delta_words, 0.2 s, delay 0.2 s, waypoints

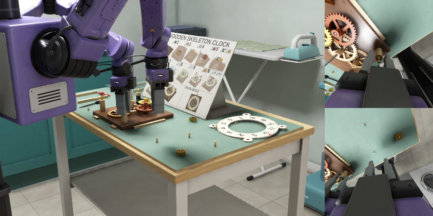R -22 369 1186, 0 100 0, 22 0 -98, 30. L -142 429 1361, 0 100 -1, -28 -1 -96, 34. Base. Camera 501, -1 30 95, 100 2 0

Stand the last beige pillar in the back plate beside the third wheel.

R away 1 tipaway 0 L up 52 near 2 tipaway 0 B500500500
